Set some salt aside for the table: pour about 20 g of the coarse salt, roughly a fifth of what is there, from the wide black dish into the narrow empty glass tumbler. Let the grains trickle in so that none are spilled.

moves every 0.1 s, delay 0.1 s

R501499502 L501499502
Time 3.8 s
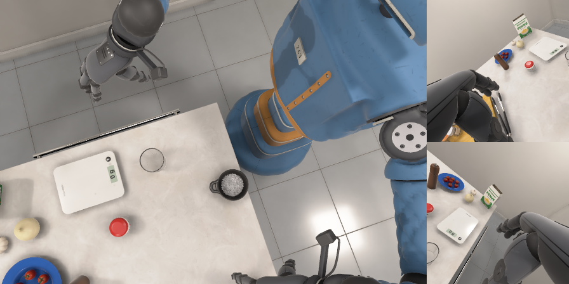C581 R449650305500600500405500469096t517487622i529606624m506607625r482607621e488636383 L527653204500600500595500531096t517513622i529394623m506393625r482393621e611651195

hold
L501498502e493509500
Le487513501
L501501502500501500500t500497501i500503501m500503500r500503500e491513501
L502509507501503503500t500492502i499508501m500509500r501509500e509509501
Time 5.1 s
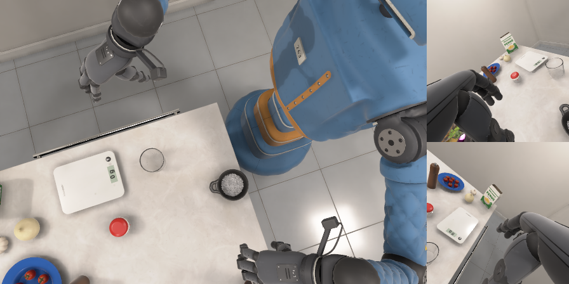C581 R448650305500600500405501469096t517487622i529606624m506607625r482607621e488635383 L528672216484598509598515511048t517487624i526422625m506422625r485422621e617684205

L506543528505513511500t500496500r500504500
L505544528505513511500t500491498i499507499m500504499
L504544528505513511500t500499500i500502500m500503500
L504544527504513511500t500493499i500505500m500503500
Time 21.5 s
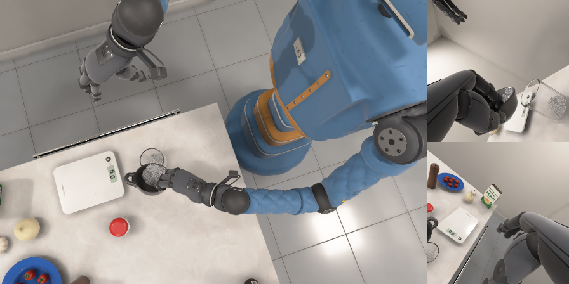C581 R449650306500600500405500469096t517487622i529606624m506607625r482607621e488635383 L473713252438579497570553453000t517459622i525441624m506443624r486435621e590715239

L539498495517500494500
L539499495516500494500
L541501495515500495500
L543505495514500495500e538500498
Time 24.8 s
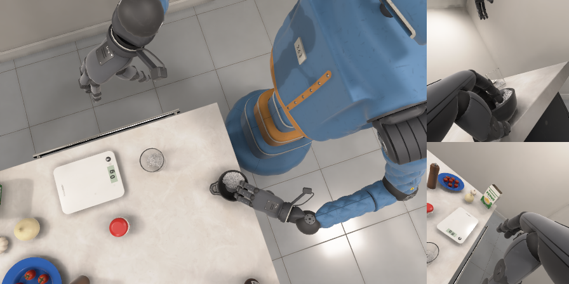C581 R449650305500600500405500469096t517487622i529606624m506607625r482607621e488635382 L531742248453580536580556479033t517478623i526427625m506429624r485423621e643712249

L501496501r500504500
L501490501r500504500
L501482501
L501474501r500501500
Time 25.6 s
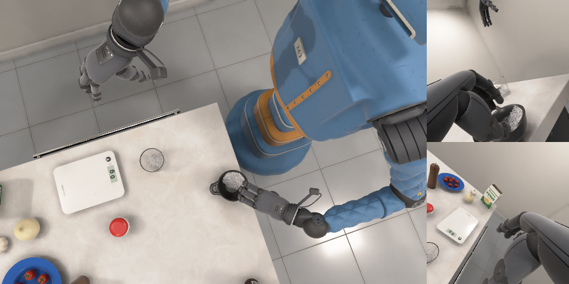C581 R449650305500600500405500469096t517487622i529606624m506607625r482607621e488635382 L533725247454581536581555479033t517478624i526428625m506429624r485428621e648706242

L516472494500501497500
L515475494500501497500
L513478496500501497500
L511481497500500498500
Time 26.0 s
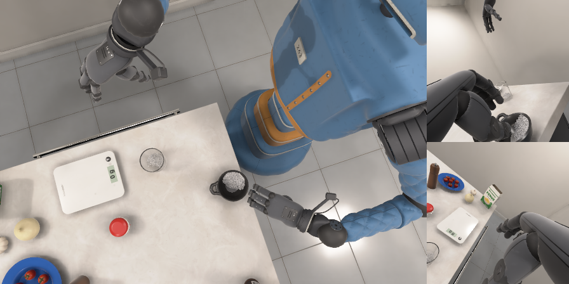C581 R449650305500600500405500469096t517487622i529606624m506607625r482607621e488635382 L540713244458584536583551478033t517478624i526428625m506429624r485428621e652700237

L509487498500500498500
L505493499
hold
L500499501
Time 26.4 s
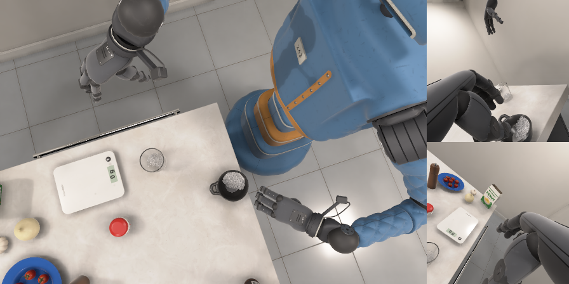C581 R449650305500600500405500469096t517487622i529606624m506607625r482607621e488635382 L543709243461585536584549477033t517478624i526428625m506429624r485428621e653698236

hold
hold
hold
hold
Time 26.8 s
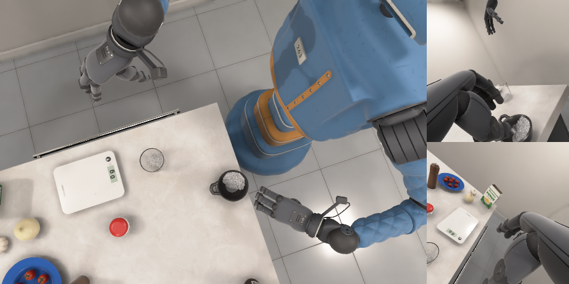C581 R449650305500600500405500469096t517487622i529606624m506607625r482607621e488635382 L543709243461585536584549477033t517478624i526428625m506429624r485428621e653698236

hold
hold
hold
hold
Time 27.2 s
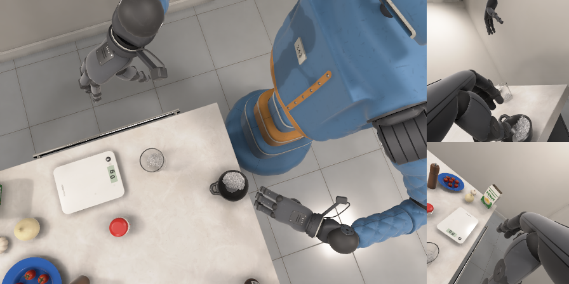C581 R449650305500600500405500469096t517487622i529606624m506607625r482607621e488635382 L543709243461585536584549477033t517478624i526428625m506429624r485428621e653698236

done
